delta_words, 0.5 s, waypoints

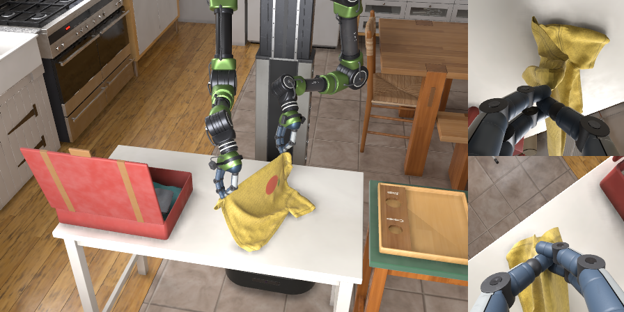R -47 1031 1305, -17 96 -24, -73 4 68, 0, tips 0 1 144, 12 -2 145, -12 8 146. L 171 1033 1570, -20 94 -28, 63 -9 -77, 0, tips 0 -2 144, 12 -3 145, -12 1 146. Base. Camera 1232, -1 56 83, 100 1 0

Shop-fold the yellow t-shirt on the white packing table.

R up 41 near 2 tipnear 1 cw 8 tipright 4t500525482i500481488m500478489 L right 38 up 42 near 40 tipnear 2 cw 6 tipright 3t500476483i500520489m500522487 B500500500
